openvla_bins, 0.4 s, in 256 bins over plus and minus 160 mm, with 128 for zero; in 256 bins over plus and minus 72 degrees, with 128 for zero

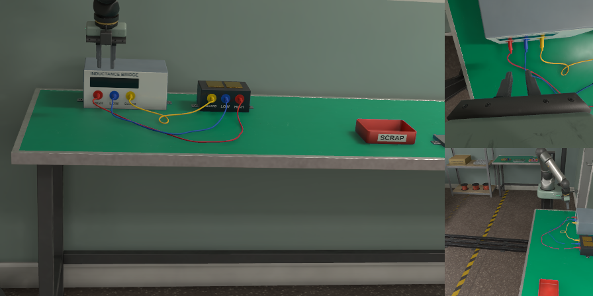R -337 -245 2143, -9 85 52, 99 2 15, 26. Base. Camera 666, 7 -94 -33

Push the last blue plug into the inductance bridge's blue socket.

done
